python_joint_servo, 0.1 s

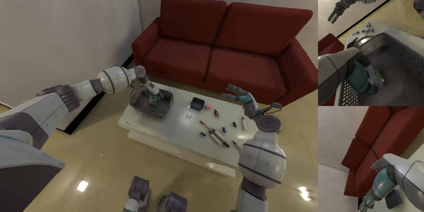R joints 41 15 8 105 65 -50 53, 782 -219 278, 35 93 -9, 89 -36 -27, 119, tips 21 -14 152, 30 130 154, 6 130 155. L joints 79 45 -59 78 97 -66 -75, 723 250 56, -3 0 -100, 0 100 0, 60, tips 22 -17 153, 30 -98 155, 6 -98 154. Torso joints 281. Camera 243 24 767, 51 19 -84, 35 -94 0
right.servo_j([0.714, 0.262, 0.147, 1.827, 1.131, -0.877, 0.920])
right.gripper.move(0.119)
right.move_thumb(0.021, -0.014, 0.152)
right.move_index(0.030, 0.130, 0.154)
right.move_middle(0.006, 0.130, 0.155)
left.servo_j([1.372, 0.793, -1.031, 1.364, 1.692, -1.146, -1.302])
left.gripper.move(0.060)
left.move_thumb(0.022, -0.017, 0.153)
left.move_index(0.030, -0.098, 0.155)
left.move_middle(0.006, -0.098, 0.154)
torso.move(0.281)

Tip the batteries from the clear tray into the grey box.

right.servo_j([0.713, 0.262, 0.147, 1.827, 1.130, -0.877, 0.920])
left.servo_j([1.329, 0.844, -1.029, 1.457, 1.690, -1.116, -1.270])
left.gripper.move(0.045)
left.move_thumb(0.024, -0.041, 0.150)
left.move_index(0.030, -0.082, 0.152)
left.move_middle(0.005, -0.090, 0.153)
